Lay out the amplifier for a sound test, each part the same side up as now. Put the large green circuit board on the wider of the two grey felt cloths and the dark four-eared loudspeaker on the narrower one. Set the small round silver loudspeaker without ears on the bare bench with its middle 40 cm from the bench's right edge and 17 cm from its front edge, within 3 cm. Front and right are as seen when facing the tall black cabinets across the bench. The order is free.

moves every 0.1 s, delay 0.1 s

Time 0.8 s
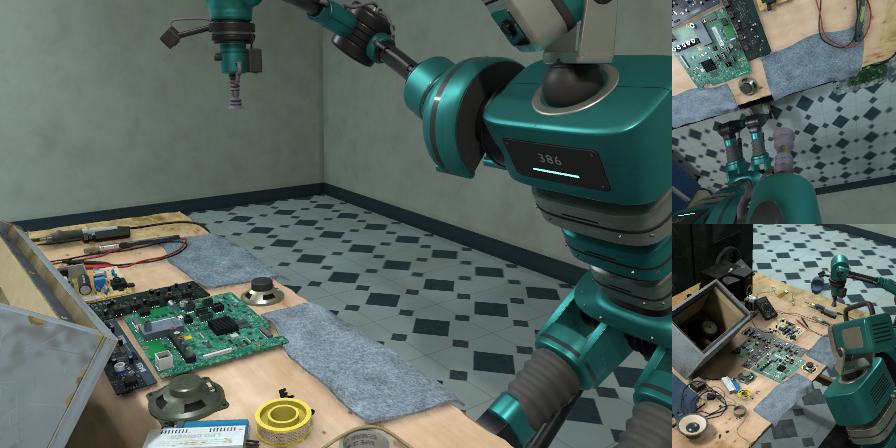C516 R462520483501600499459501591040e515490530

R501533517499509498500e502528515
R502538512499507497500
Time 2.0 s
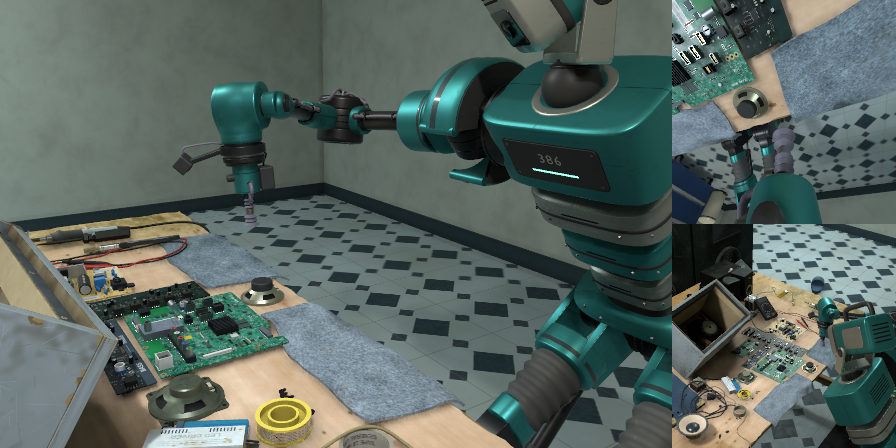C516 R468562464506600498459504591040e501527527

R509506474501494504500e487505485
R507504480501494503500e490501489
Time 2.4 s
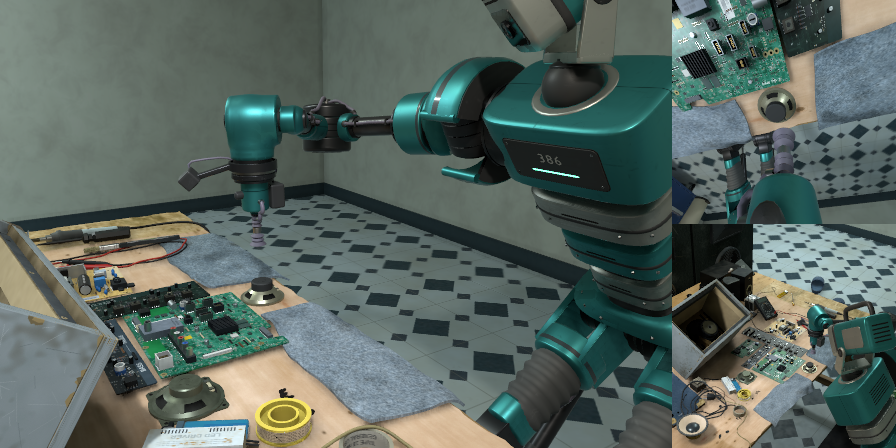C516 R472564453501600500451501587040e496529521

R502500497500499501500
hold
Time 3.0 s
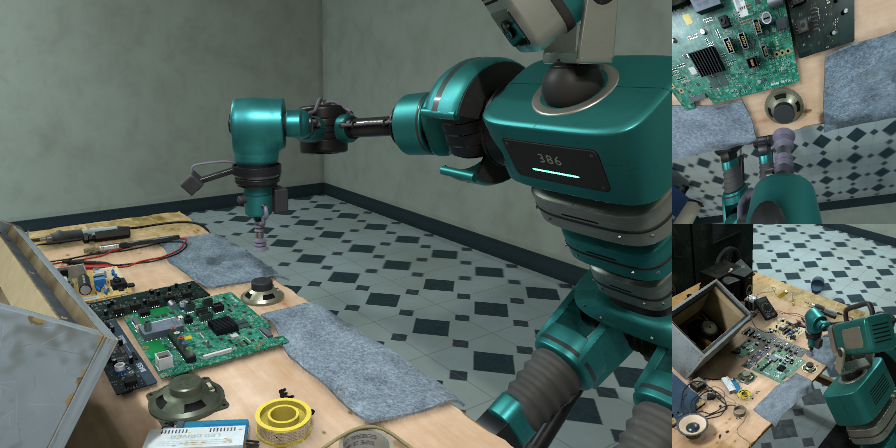C516 R472567452500600500450500586040e496530520

R501525499
R501521499
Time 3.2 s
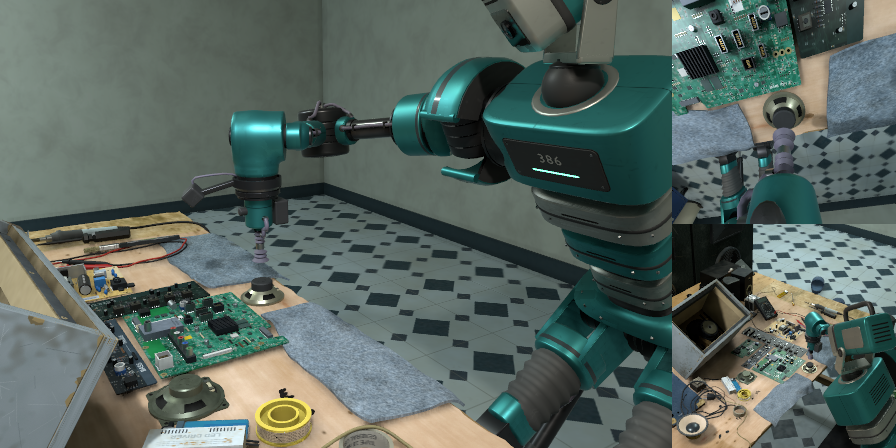C516 R472572452500600500450500586000e496532520

R500513500
R500506501
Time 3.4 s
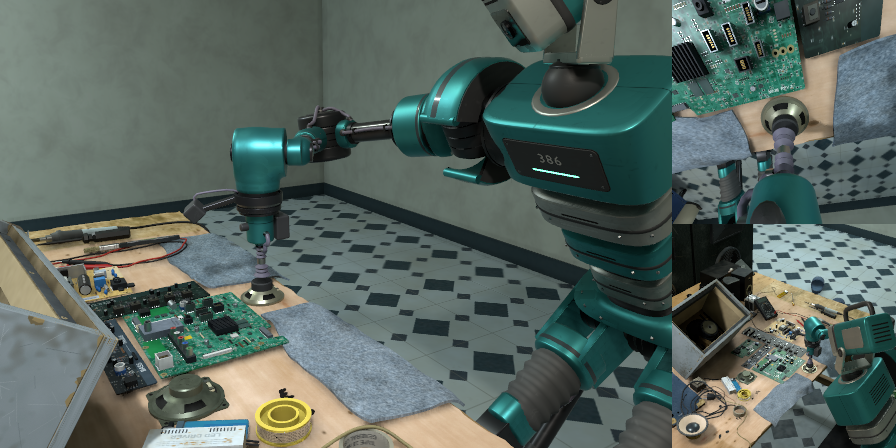C516 R473576452500600500450500586000e496533520

hold
hold
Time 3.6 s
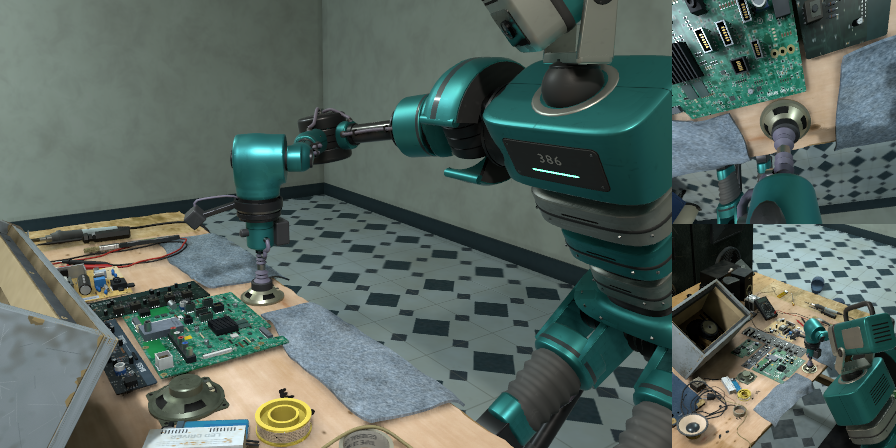C516 R473577452500600500450500586000e496533521

R500493500
R498484501
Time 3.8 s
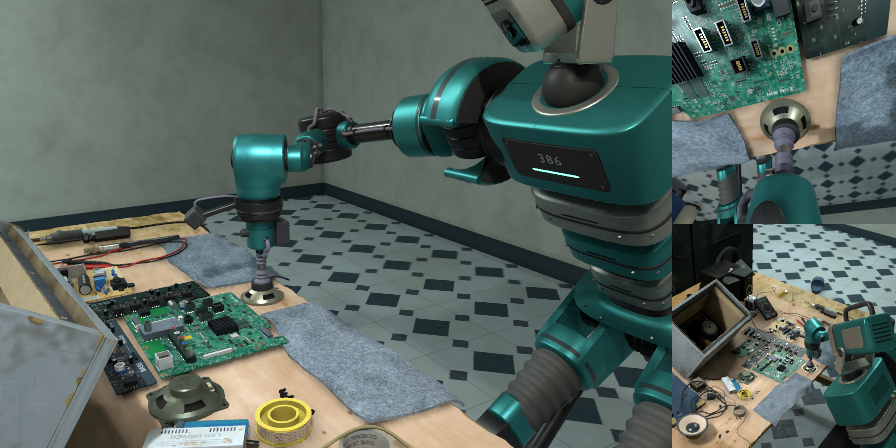C516 R473577452500600500449500586000e496532521

R489476505
R478473510
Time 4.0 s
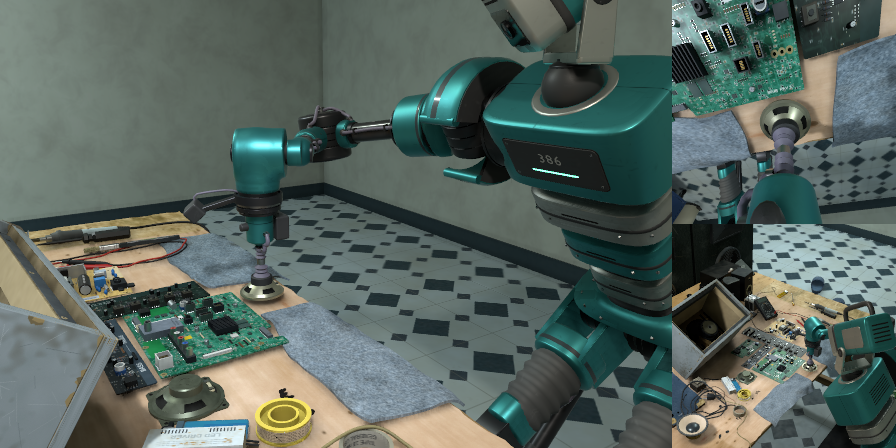C516 R472573452500600500449500586000e496531521

R465481516
R456493520
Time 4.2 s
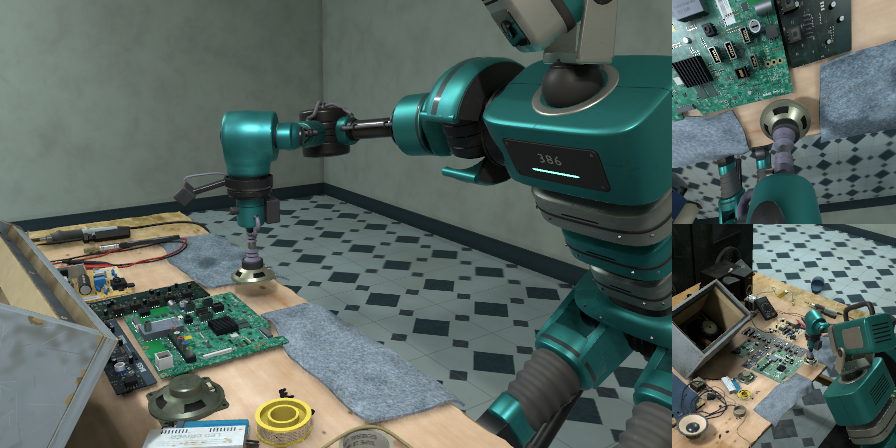C516 R466567455500600500449500586000e496529521

R452499522
R452500523
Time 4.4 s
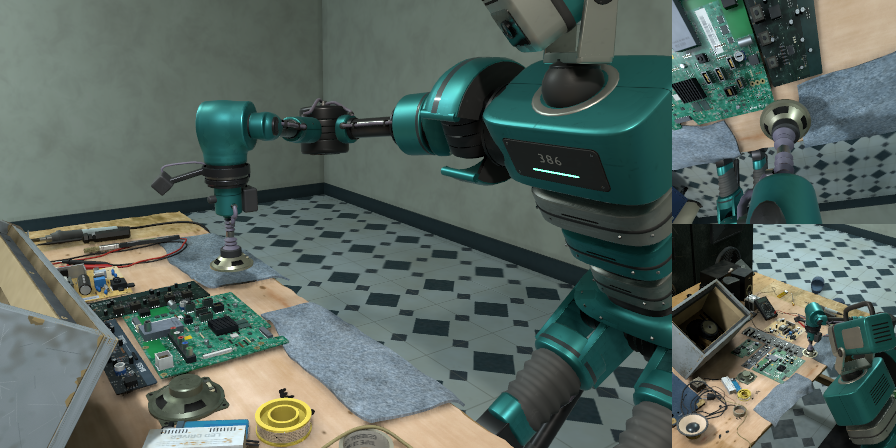C516 R455566460501600500450500586000e495530520

R452500523e493500490
R452500523500500501500e490499486
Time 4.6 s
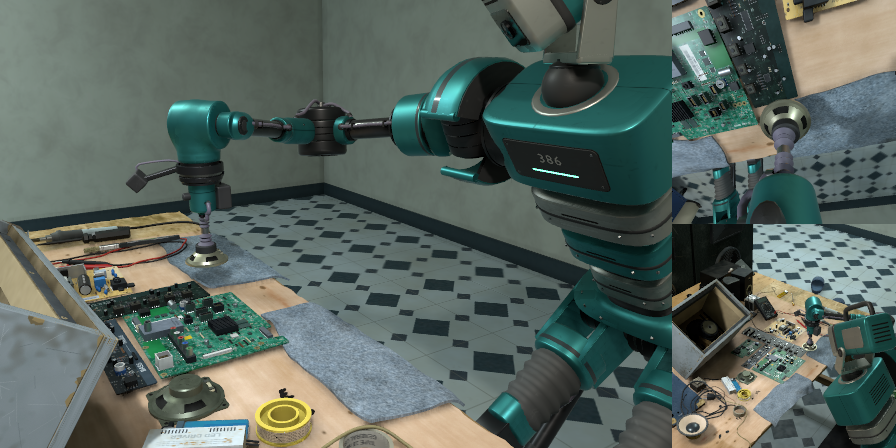C516 R445566466501600500450500586000e494530518

R452502522
R455507521
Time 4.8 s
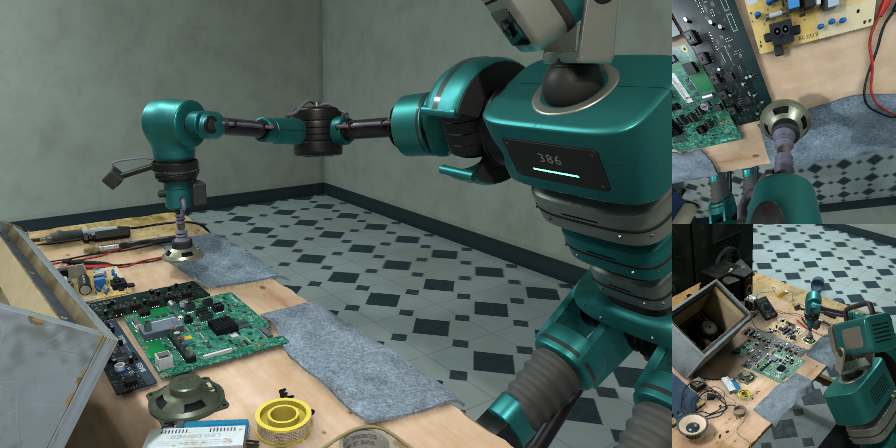C516 R434566471501600499449501586000e491530514

R467518516
R480526510
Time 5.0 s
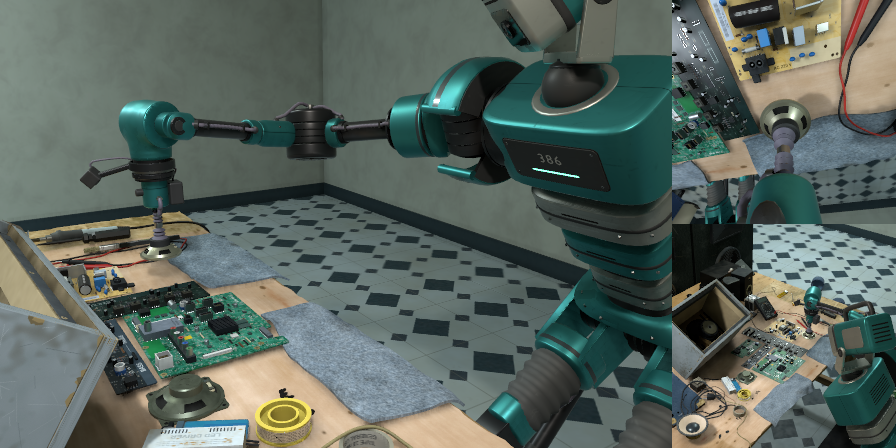C516 R425568476501600499450501586000e489532509

R490523504
R497516500
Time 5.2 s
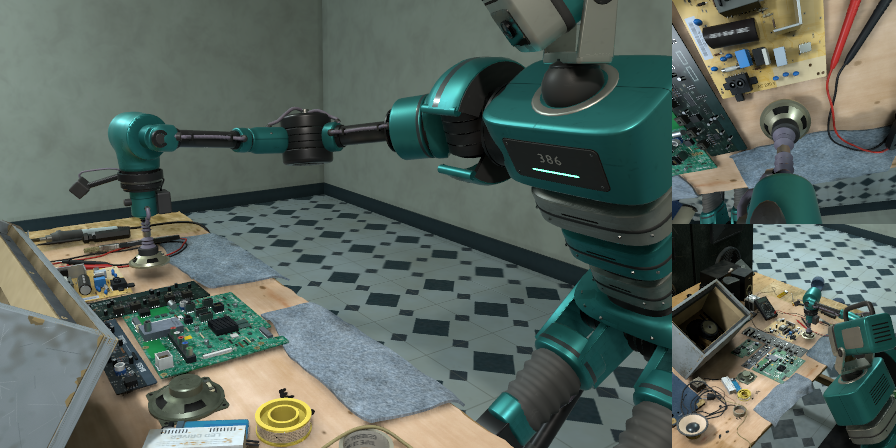C516 R422574478501600500449501586000e488534507

R500508500
hold
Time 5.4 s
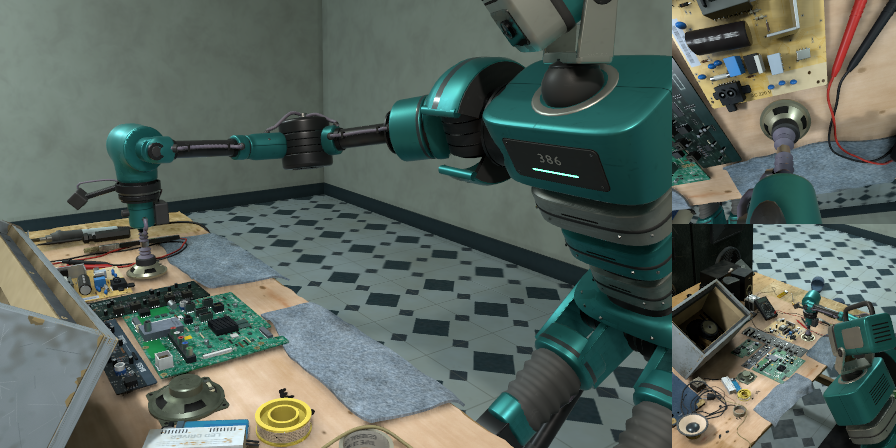C516 R422577477500600500449500586000e488534507

R500500500
hold
R500500500500500500530
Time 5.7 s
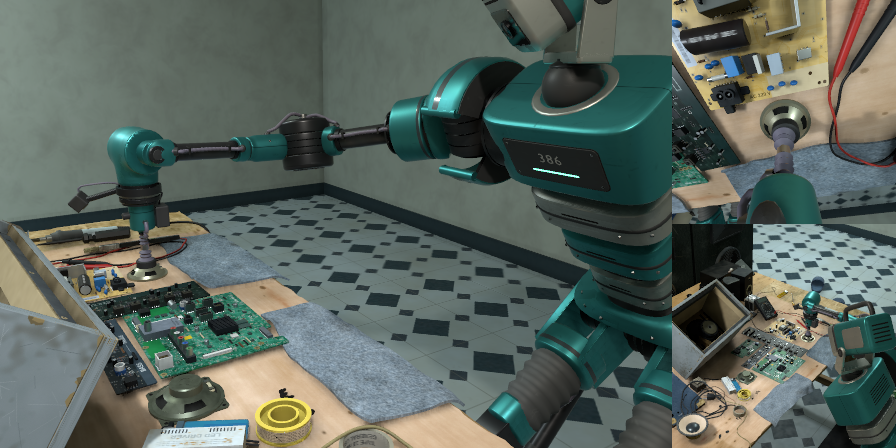C516 R422577478500600500449500586000e488534507

hold
hold
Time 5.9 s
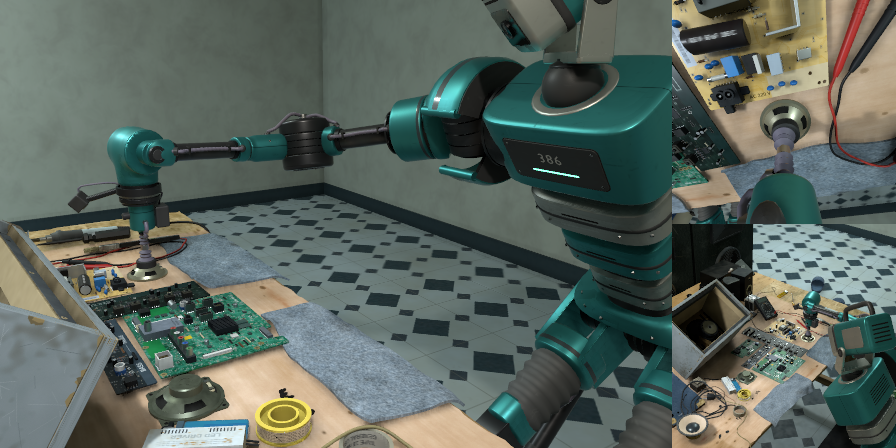C516 R422577478500600500449500586040e488534507

hold
R500499500
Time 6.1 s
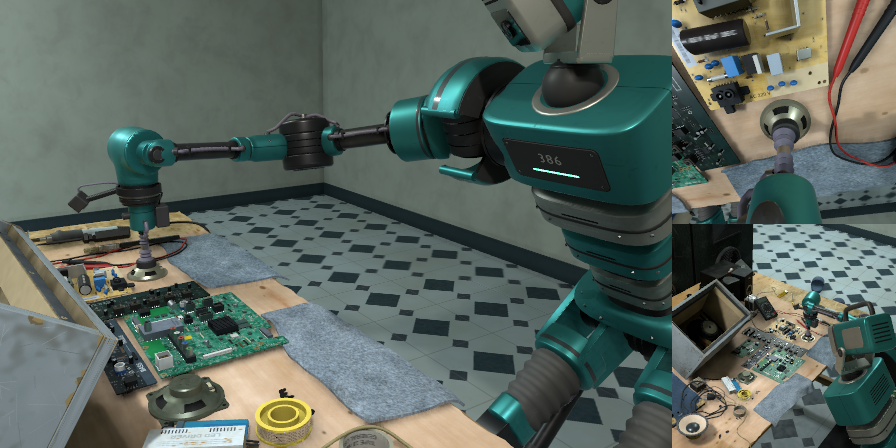C516 R422577477500600500449500586040e488534507

R500491500
R501481498
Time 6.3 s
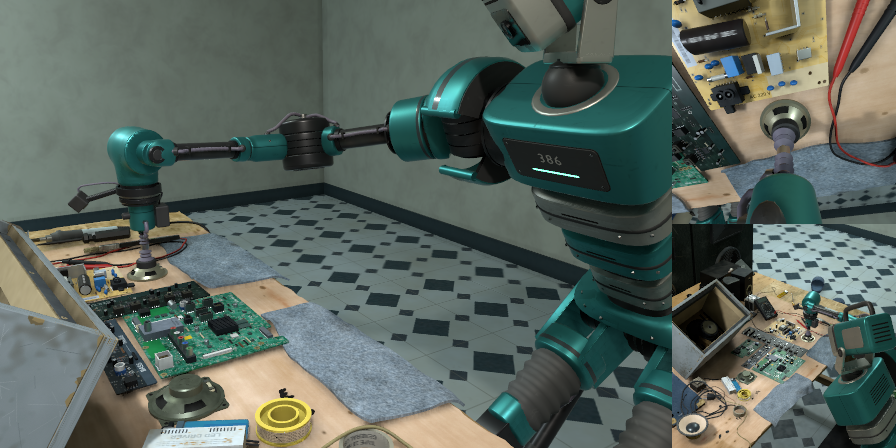C516 R422577478500600500449500586040e488534507

R505473488
R510470476
